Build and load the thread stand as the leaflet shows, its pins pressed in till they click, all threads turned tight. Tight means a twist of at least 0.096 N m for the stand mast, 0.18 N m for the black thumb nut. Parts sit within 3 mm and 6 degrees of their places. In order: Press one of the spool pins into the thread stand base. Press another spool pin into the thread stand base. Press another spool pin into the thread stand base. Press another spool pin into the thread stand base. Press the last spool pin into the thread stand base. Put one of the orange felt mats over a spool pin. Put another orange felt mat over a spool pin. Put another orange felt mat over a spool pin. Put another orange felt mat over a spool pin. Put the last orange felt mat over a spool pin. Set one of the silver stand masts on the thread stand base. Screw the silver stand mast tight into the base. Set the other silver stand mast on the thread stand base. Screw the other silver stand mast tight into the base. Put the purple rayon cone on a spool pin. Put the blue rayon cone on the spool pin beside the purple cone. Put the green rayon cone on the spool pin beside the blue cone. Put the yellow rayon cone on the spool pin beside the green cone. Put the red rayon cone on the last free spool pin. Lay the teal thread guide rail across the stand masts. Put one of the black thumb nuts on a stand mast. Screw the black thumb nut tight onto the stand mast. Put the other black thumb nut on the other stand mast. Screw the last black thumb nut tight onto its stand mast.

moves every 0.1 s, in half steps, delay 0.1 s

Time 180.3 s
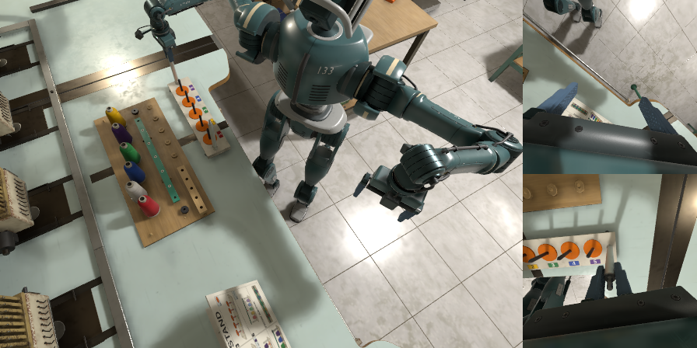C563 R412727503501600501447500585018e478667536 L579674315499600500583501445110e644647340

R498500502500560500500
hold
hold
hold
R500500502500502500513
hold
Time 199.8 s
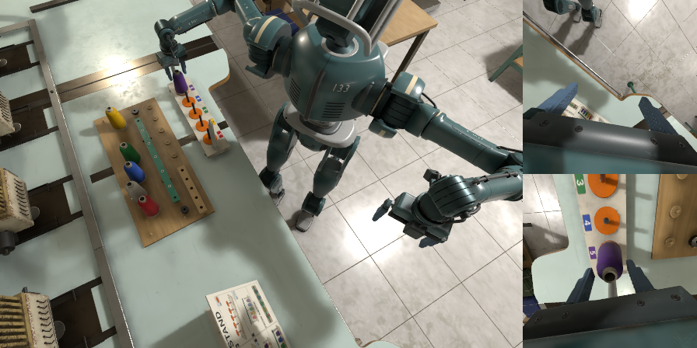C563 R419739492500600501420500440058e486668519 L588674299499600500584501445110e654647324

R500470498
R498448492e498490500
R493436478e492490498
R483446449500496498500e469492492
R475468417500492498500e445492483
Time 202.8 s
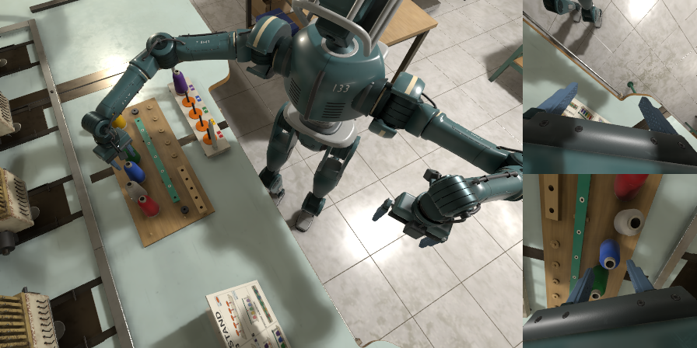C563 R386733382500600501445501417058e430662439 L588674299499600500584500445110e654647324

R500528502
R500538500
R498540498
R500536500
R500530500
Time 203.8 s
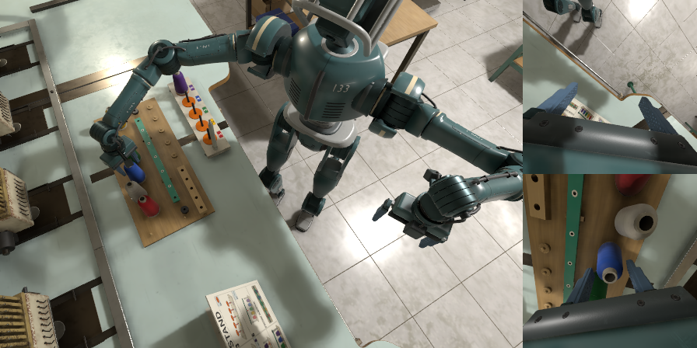C563 R386744382499600501445501416055e431666437 L588674299499600500584501445110e654647324

R500500500500500500497
hold
R500500500500500500497
hold
R500500500500500500497
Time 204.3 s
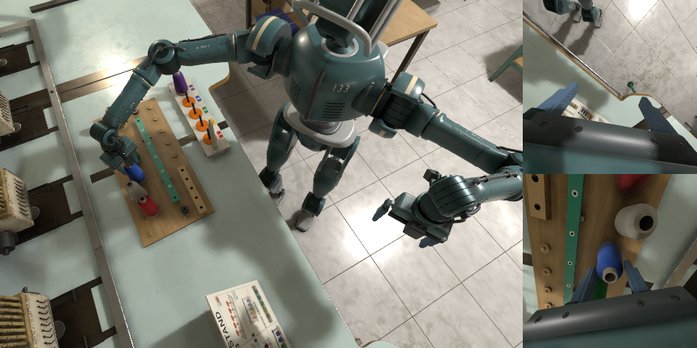C563 R386744382499600501445501416049e431666437 L588674299499600500584501445110e654647324

hold
R500500500500500500497
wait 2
R500490500
R500480500
R500468500
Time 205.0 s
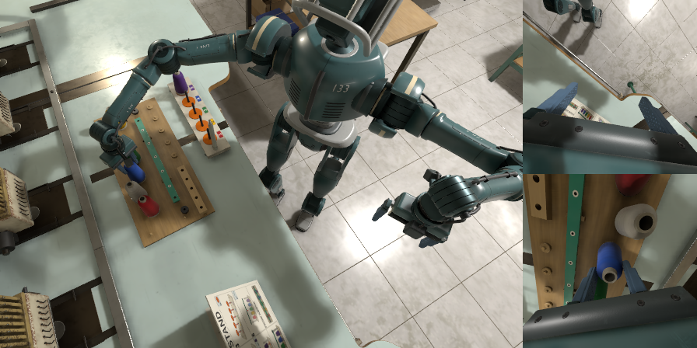C563 R386742382499600501445501417045e431666437 L588674299499600500584500445110e654647324

R500462500
R500464500
R500474500
hold
R500496498
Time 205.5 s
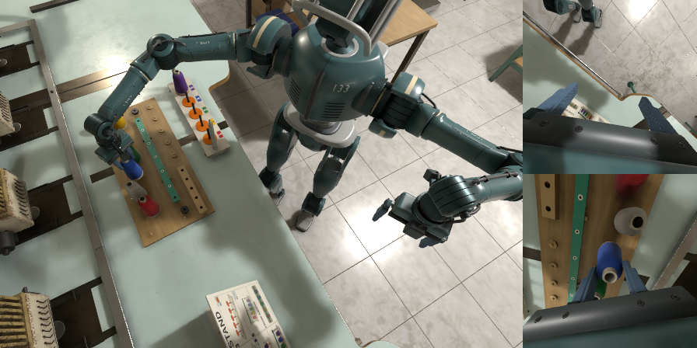C563 R386735382499600501445500416045e430663439 L588674299499600500584500445110e654647324

hold
hold
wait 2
R511494511
R521490525
R534482542
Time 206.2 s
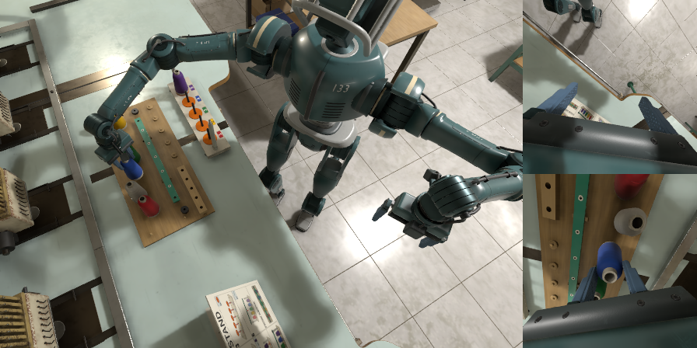C563 R386735382499600501445501416045e430662440 L588674299499600500584500445110e654647324

R547476555
R558470571
R561466581
R553466593
R544468600
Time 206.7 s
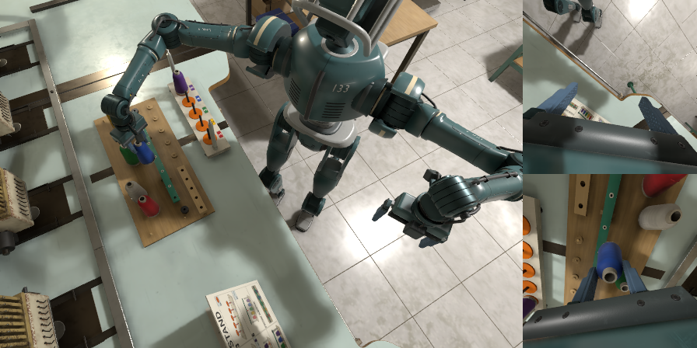C563 R400728400499600501445500416045e434660468 L588674299499600500584501445110e654647324

R540474604500500498500
R538478604
R538478606
R538478606e569520588
R538480606e573524582
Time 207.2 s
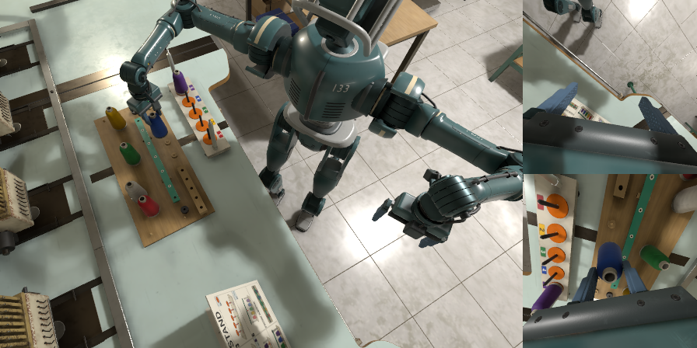C563 R409722424499600500445500416045e444662489 L588674299499600500584501445110e654647324

R538480604e578524576
R536480606e582520567
R536480604e588516563
R538484604e591516555
R538490602e591512547
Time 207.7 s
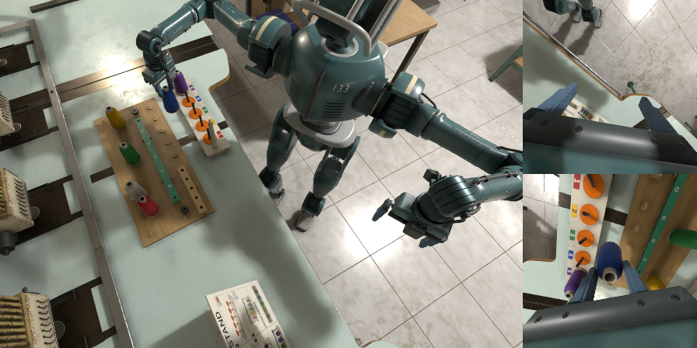C563 R420716453499600500445500417045e470668512 L588674299499600500584501445110e654647324

R533500592e584508537
R529506581e574508528
R521506557
R514506537
R505504518
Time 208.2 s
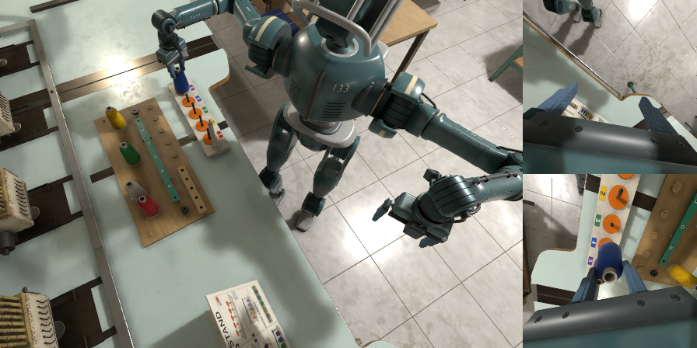C563 R427717474500600500445500416045e487670519 L588674299499600500584501445110e654647324

hold
R500500500
hold
R500502500
R500512500
R500524498
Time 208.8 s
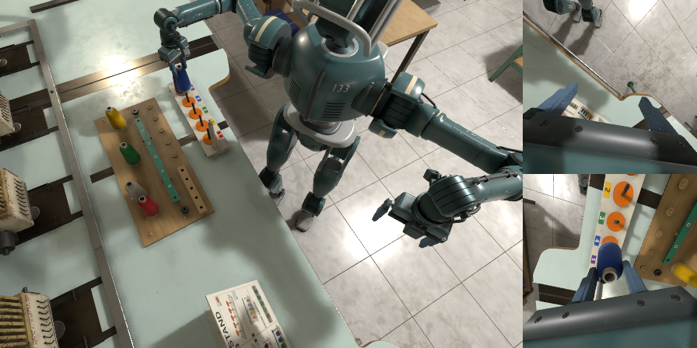C563 R428718475500600501445501417045e487670519 L588674299499600500584500445110e654647324

R500532498
R500534500500498500500e500510498
R500544500e500510498
R500554500500500500500e500512498
R500558500e498508498
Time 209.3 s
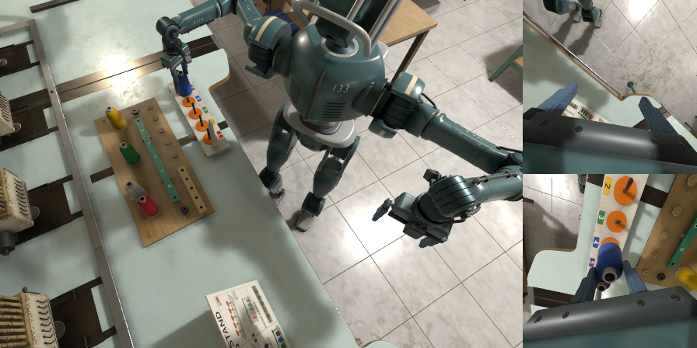C563 R428727475500600501446501416045e488671519 L588673299499600500584501445110e654647324

R500556500e496512496
R500544500
R500528500
R502512500
hold
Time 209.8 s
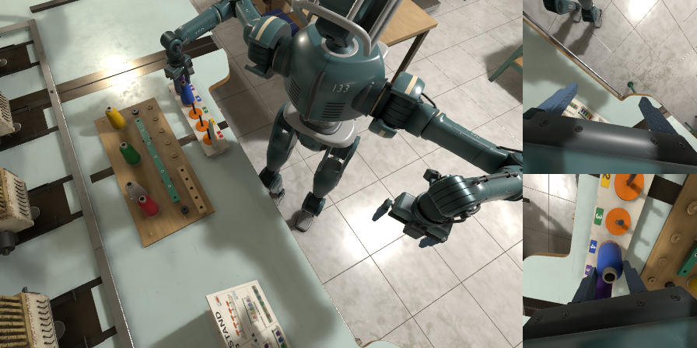C563 R428739475500600501446501416045e487673518 L588674299499600500584500445110e654647324

hold
hold
R500502500500500500513
hold
hold
hold
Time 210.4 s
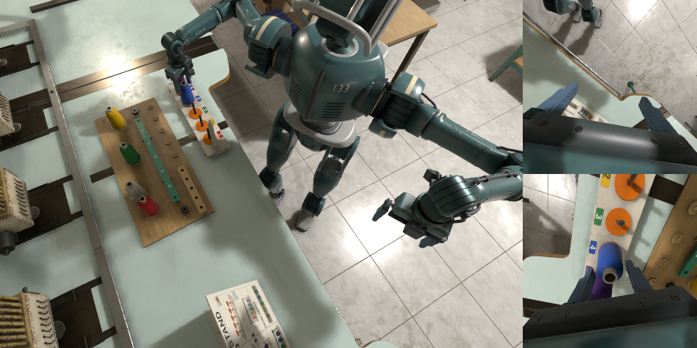C563 R428739475500600501446501416058e487673518 L588674299499600500584500445110e654647324

R500490500
R500476500
R496456494e496494500
R489434485e486496497
R474436461
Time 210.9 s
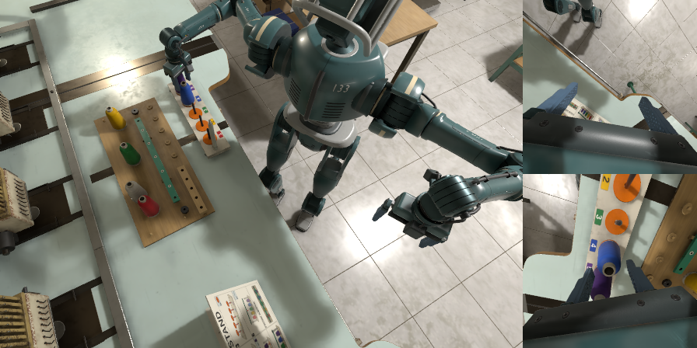C563 R427730474500600501445501416058e486672518 L588674299499600500584500445110e654647324

R454462433
R439490411e395488458
R432502402e391490446
R432506402e396488438
R434508404e402482429
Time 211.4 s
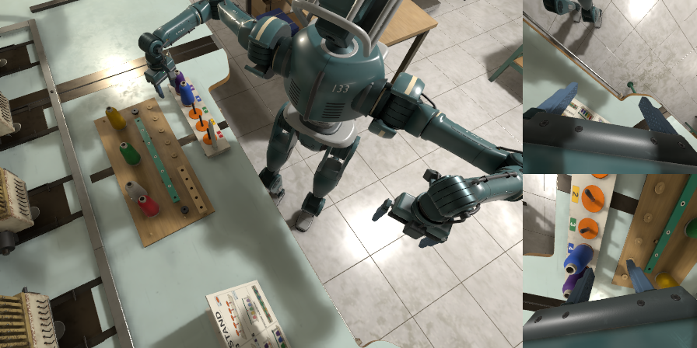C563 R412726452500600501445501416058e462669507 L588674299499600500584500445110e654647324

R434510404e412476427
R434508404
R434508404
R434508404
R434510404
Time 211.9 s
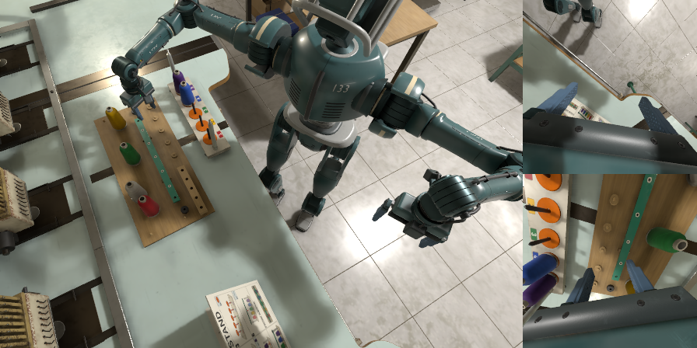C563 R395729427500600501445501416058e441662484 L588674299499600500584500445110e654647324

R434510404
R437510409e457482386
R443512419e466486390
R456512438
R470514458
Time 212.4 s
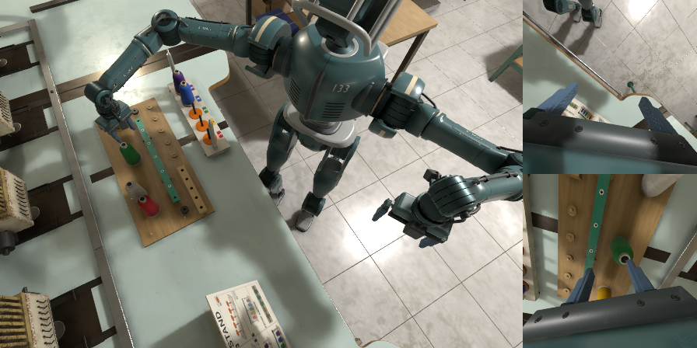C563 R381732405500600501445501416058e431658456 L588674299499600500584500445110e654647324

R483510475
hold
R498502498
hold
hold
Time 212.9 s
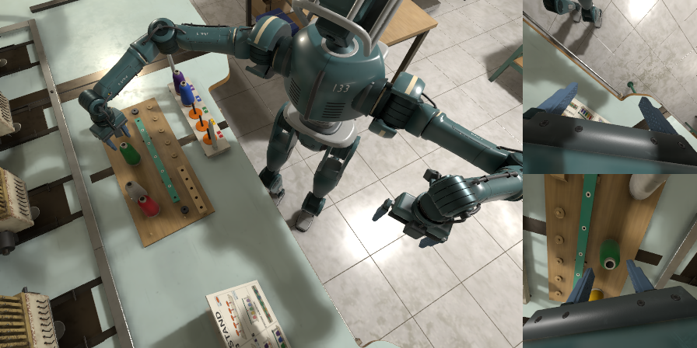C563 R378733402500600501446501416058e430659451 L588674299499600500584500445110e654647324

R498512502
R498526502
R498538502
R500540500
R500538500
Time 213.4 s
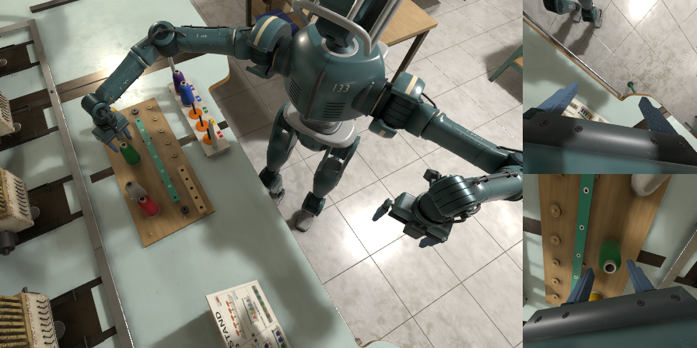C563 R378740403500600501446501416058e430661450 L588674299499600500584501445110e654647324

R500530500
R500518500
hold
hold
R500498500500500500497
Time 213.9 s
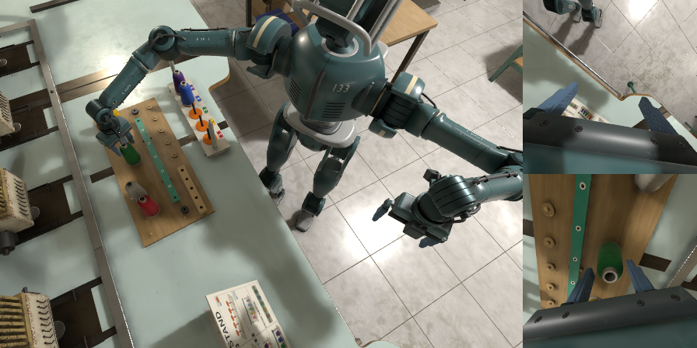C563 R378744403500600501446501416058e430663449 L588674299499600500584501445110e654647324

hold
R500500500500500500497
hold
R500500500500500500497
hold
